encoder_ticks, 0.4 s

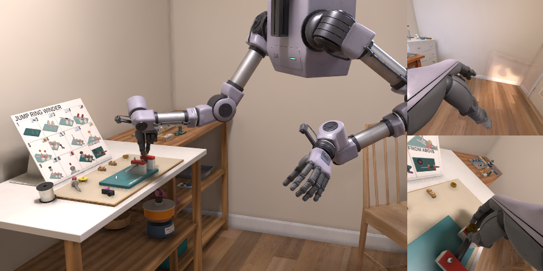R joints 28 1 64 -33 -107 111, 500 -382 94, -1 0 -100, -46 -89 0, 17, tips 13 28 124, 22 61 125, 5 60 125, -12 43 56, -28 40 51. L joints -58 14 126 -68 -41 147, 242 363 164, 72 -6 -69, -24 -95 -17, 96, tips 15 12 123, 26 -105 124, 5 -106 125, -16 -106 122, -40 -102 103. Torso joints 622. Base. Camera 855 1495 619, -30 -92 -24, -95 31 -2
2365,2058,2774,1668,826,3308,17,13,28,124,22,61,125,5,60,125,-12,43,56,-28,40,51,1385,2204,3477,1273,1585,3726,96,15,12,123,26,-105,124,5,-106,125,-16,-106,122,-40,-102,103,622,0,0,2048

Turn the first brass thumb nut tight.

2419,2066,2696,1719,773,3445,2,20,52,116,21,47,120,5,48,119,-12,43,56,-28,40,51,1387,2204,3478,1275,1585,3722,96,15,12,123,26,-105,124,5,-106,125,-16,-106,122,-40,-102,103,622,0,0,2048
